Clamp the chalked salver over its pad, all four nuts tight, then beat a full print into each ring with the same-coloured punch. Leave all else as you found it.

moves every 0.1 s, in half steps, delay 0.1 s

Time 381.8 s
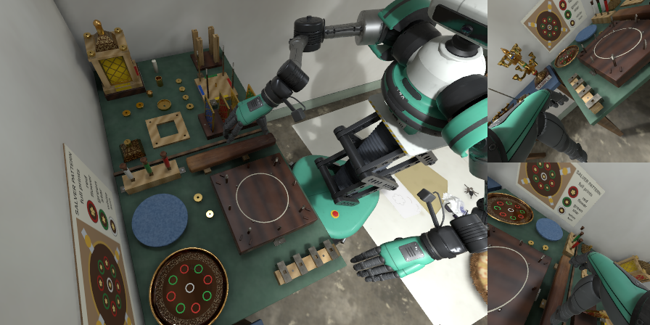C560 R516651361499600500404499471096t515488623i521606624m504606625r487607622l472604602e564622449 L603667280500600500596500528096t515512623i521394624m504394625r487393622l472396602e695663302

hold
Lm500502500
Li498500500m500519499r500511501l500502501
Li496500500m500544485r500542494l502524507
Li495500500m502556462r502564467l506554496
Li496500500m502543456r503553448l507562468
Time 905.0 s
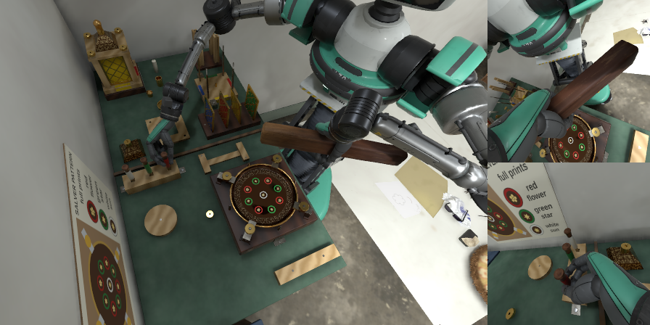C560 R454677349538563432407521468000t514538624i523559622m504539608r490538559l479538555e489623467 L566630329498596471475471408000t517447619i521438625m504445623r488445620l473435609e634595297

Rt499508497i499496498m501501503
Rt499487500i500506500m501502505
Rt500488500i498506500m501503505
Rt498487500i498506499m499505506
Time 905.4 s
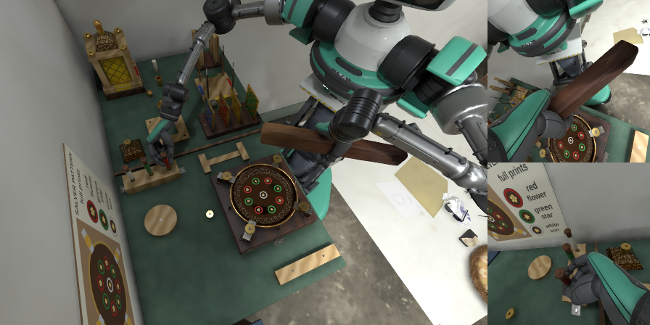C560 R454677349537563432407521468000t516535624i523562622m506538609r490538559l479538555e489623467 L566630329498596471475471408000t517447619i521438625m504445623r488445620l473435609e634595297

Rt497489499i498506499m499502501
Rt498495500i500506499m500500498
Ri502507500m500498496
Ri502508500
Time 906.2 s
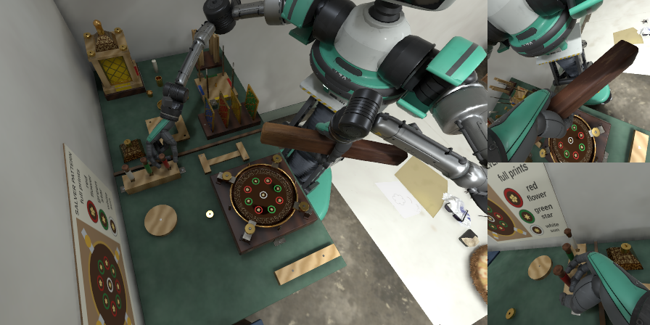C560 R454677349538563432407521468020t512522624i522575623m505540609r490538559l479538555e489623467 L566630329498596471475471408000t517447619i521438625m504445623r488445620l473435609e634595297

Ri499500501
Ri500501501 L499496502
R495494509i500501501 L492500506500498500500
R490486520e498482514 L481506513497496501500
R486468538 L462516526495492503500
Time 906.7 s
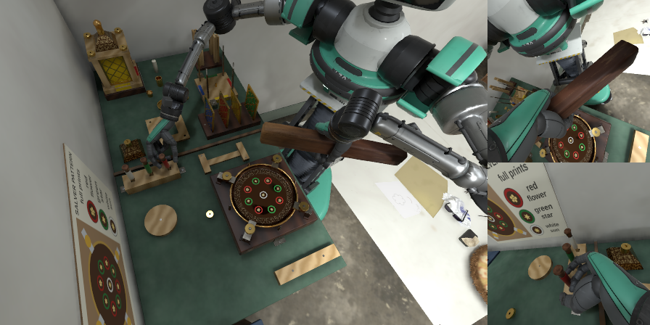C560 R454677350538563432408521468020t512523624i521575625m505540609r490538559l479538555e489622468 L565630330498596470476471407000t517447619i521438625m504445623r488445620l473435609e633595297

R486448550 L441526540491488501500e437496507
R491428554 L425534552489484501500e420494513
R501416551 L417538556487482502500e410498520
R506424540 L415540557486482504500e408502525
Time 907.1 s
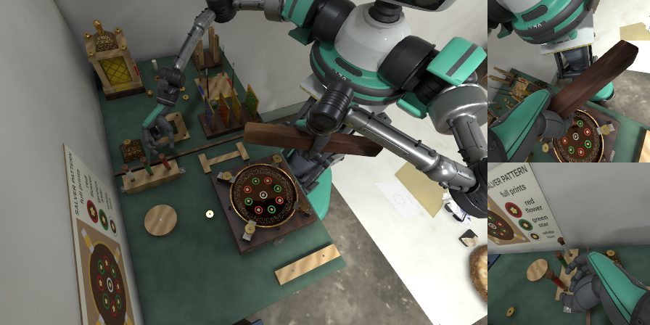C560 R451667358537563432407521469020t512523624i521575625m505540609r490538559l479538555e490615476 L554635336500594465483465408000t517447619i521438625m504445623r488445620l473435609e621594299

R507446525 L415542557488482505500e408502534
R503472511 L415540557488482505500e410502541
R501486504 L415540557488482505500e411502547
L415542557486484504500e411504556
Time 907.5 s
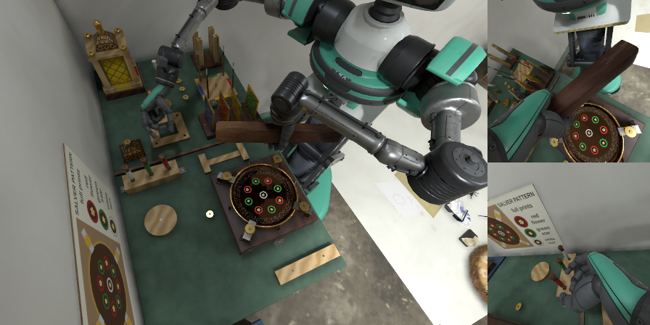C560 R452656364537563432407521469020t512523624i521575625m505540609r490538559l479538555e492609482 L539643346504590457494457410000t517447619i521438625m504445623r488445620l473435609e602595305

L415542557486484504500e415508561
L417546556488482505500e420512567
L420552552488482505500e426516573
L424560547488484505500e434536576
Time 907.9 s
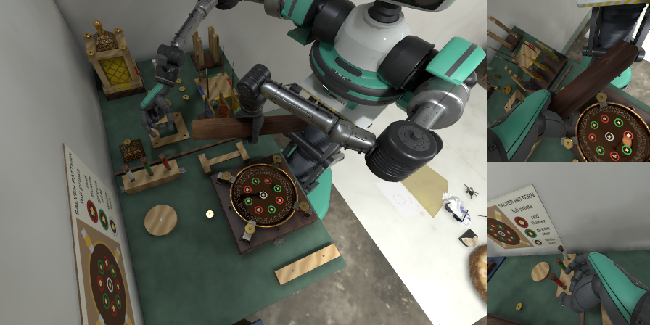C560 R452656365537563432407521468020t512523624i521575625m505540609r490538559l479538555e492610482 L520654358509585448507448415000t517447619i521438625m504445623r488445620l473435609e584596317

L432570543490488505500e442552576
L444582537492490504500e457566570
L455584530492490504500e471566566
L471586520e483570553
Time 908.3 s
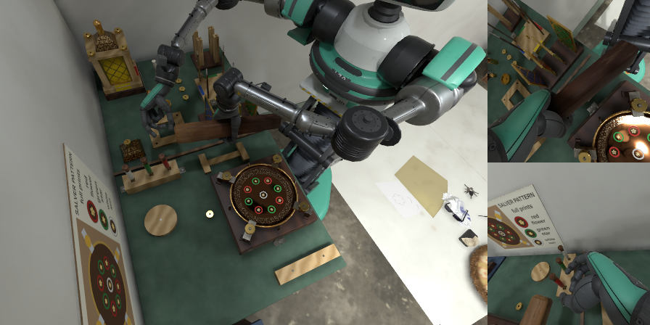C560 R452655365537563432407521468020t512523624i521575625m505540609r490538559l479538555e492609482 L506668367513581443516441421000t517447619i521438625m504445623r488445620l473435609e572606333

Rt501499500 L486584510499498502500
Rt501497501 L497574503
Rt501499500 L500558500499500502500e505542516
L500542500e507536513
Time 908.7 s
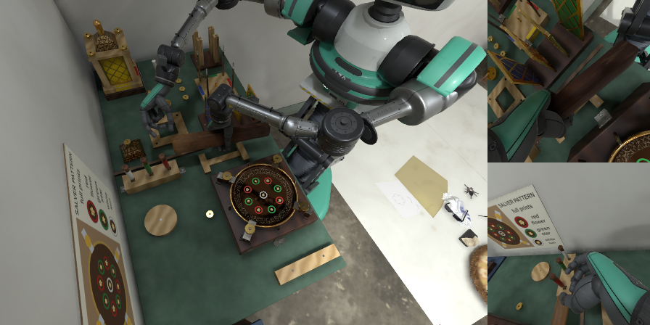C560 R452655365538563432407521468020t513523624i521575625m505540609r490538559l479538555e492609482 L502683369515580442518440422000t517447619i521438625m504445623r488445620l473435609e570617342

Rt500501500 L502532501e504524508
L501518503
hold
hold
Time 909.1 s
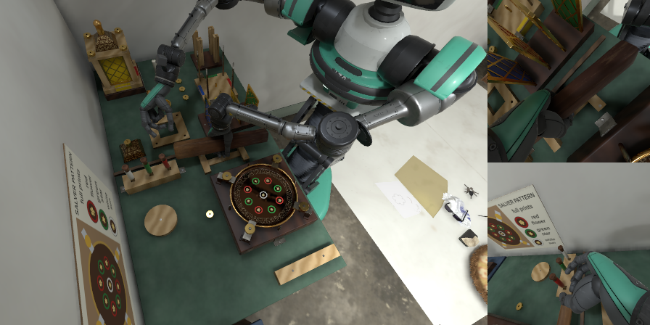C560 R452655365537563432407521468020t513523624i521575625m505540609r490538559l479538555e492609482 L502692369514580441519439423000t517447619i521438625m504445623r488445620l473435609e571623344

L500496500
L501498498t502486493i499512496l500501500
L500500500t501494497i500506498
L499502502t500501500i500499500l500499500
L499498502m500499500r500499500
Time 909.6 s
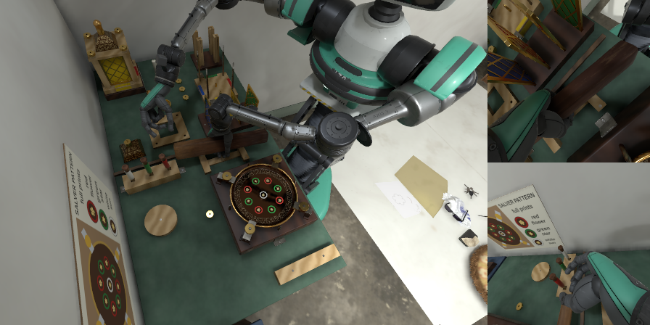C560 R452655365537563432407521468020t513523624i521575625m505540609r490538559l479538555e492609482 L502693369514580441519440423000t517447619i520438624m504445623r488445620l473435609e571623344

L500496500500500500500t500502500i500499500m500497500r500498500l500498500
L501492498t500502500i500499500m500496500r500497500l500498500
L503490499t500503500i500497500m500495500r500495500l500496500
L501490496t499519503i500491500m500491502r500489501l500493500
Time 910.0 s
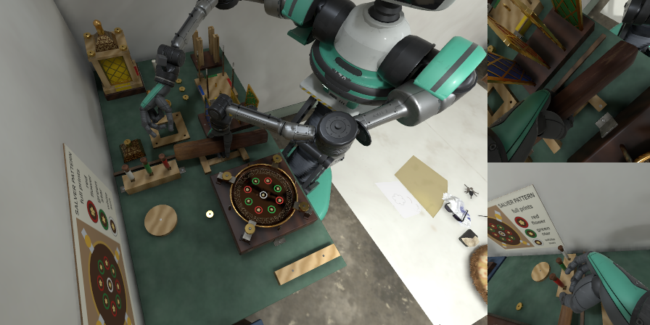C560 R452655365537563432407521468020t513523624i521575625m505540609r490538559l479538555e492609482 L502693369514579441519439423000t517450620i521435625m504443623r488443620l473432609e570623345

L501490496500500500500t498525504i500490500m500491502r500488501l500492500
L501492496t498525504i500491500m500493502r500491501l500493500
L503492499t499511502i500494500m500496501r500495500l500496500
Lt500502501i500498500m500498501r500497500l500501500
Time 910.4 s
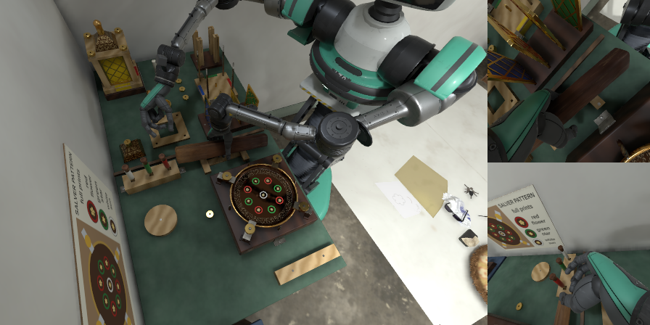C560 R452655365537563432407521468020t513523624i521575625m505540609r490538559l479538555e492609482 L502691368515579441518439423030t515473624i521423625m504432625r487430621l473423609e571622344

L500494500499500502500i500500501r500499500l500504500
Li500502500r500501500l500505500
L500496500i500503500m500501499r500502500l500504500
L500496500500500500500i500504500m500502499r500503500l500503500
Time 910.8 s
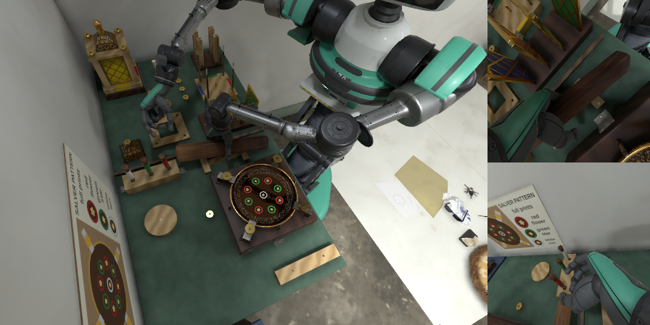C560 R452655365537563432407521468020t513523624i521575625m505540609r490538559l479538555e492609482 L502691368514579440519439423035t515475624i521421626m504429626r487427622l472424609e571622343

Ll500501500
Li500504500m500504498r501503500
Ll500501500
Lt500502500i500503500m500500499r500499500l500499500
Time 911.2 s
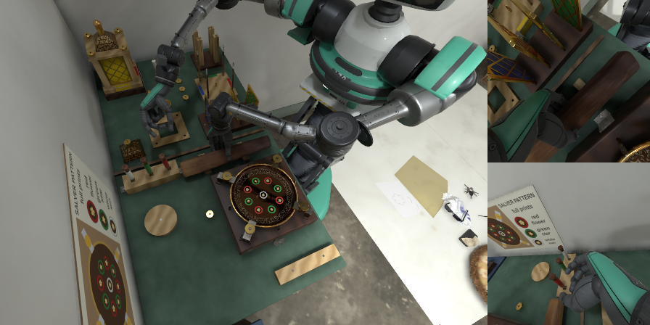C560 R452655365537563432407521468020t513523624i521575625m505540609r490538559l479538555e492609482 L502690368514579440519438423034t515476625i521425626m504429626r487429622l473426609e571622344

R500500500 L502498501t500509500i500497500m500493500r500494500l500494500
L504494501502500501500t500516499i500491500m501486499r500486499l500491500
L502492501t500518499i500483499m501484499r500483500l500487500
L502490501504500501500t500518500i500478499m500481500r500482500l500487499
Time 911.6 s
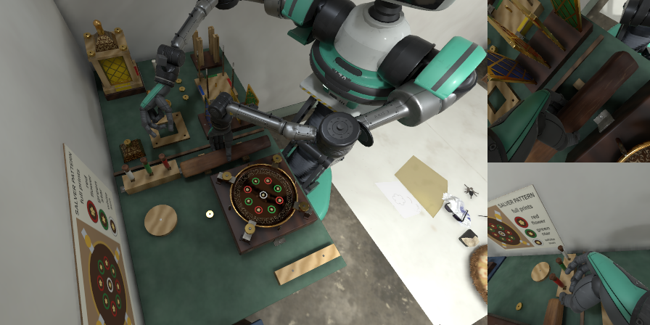C560 R452656365537563432407521468020t513523624i521575625m505540609r490538559l479538555e492609482 L502690368514579441519439423046t515483625i521422626m504423625r488423622l473421609e571622343

L499490502504500501500t500517500i500477497m500483500r500483500l500486497
L499490502504500501500i500484498m500487500l500490497
L499494504506500502500i500488498m500491500r500493499l500492497
L499498504510500503500t500502500i500501501m500497500r500497500l500495498
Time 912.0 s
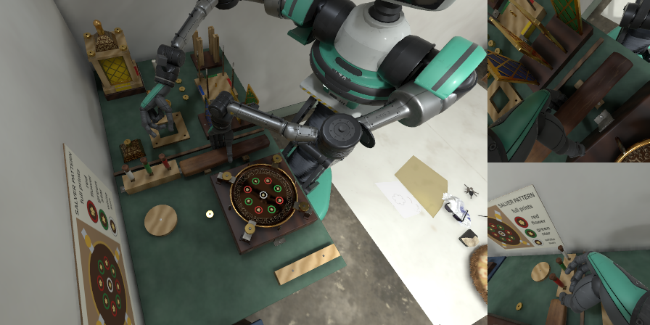C560 R452655365537563432407521468020t513523624i521575625m505540609r490538559l479538555e492609482 L502688369514581442519441422092t515505624i521395623m504401625r488402622l473405607e571622342

L499502504514500502500i500507502m500501500
L499504504516500503500
L499506504516500503500
L500506506515500505500i500502501
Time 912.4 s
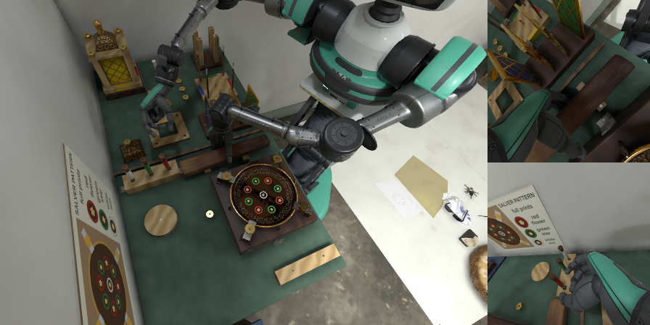C560 R452655365537563432407521468020t513523624i521575625m505540609r490538559l479538555e492609482 L501688370512586450520448417093t515507624i521398625m504399625r488399622l473400605e573623340

L499506504513500504500
L499506504513500504500
L499506504514500502500
L499502502514500502500
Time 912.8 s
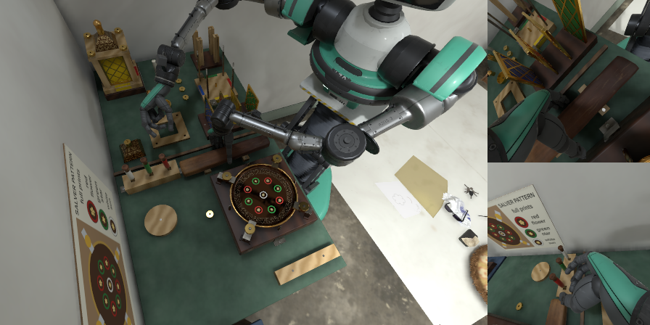C560 R452655365537563432407521468020t513523624i521575625m505540609r490538559l479538555e492609482 L501690371510590458522457412092t515507624i521400626m504399625r488399622l472400605e575625338

L501496498516500503500e509502484
L501488498517500505500
L502478494517500505500e512490470
L502468492517500505500e510482468
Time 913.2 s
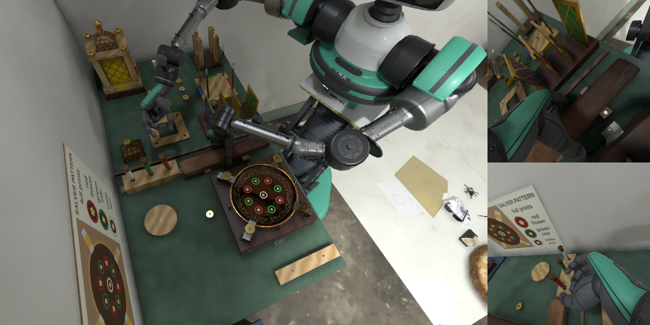C560 R452655365537563432407521468020t513523624i521575625m505540609r490538559l479538555e492609482 L501690372508594467522466408092t515507624i521400626m504399625r488399622l473400605e577627335

L502458488518500504500e511474466
L502452486518500504500e514478469
L503462490514500502500e511488478
hold
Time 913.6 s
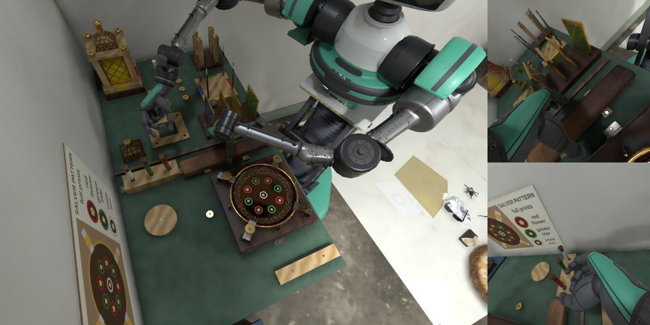C560 R452655365537563432407521468020t513523624i521575625m505540609r490538559l479538555e492610482 L501682370504598481523480405092t515507624i521400626m504399625r488399622l473400605e580622328

hold
L500500500
hold
L501490498
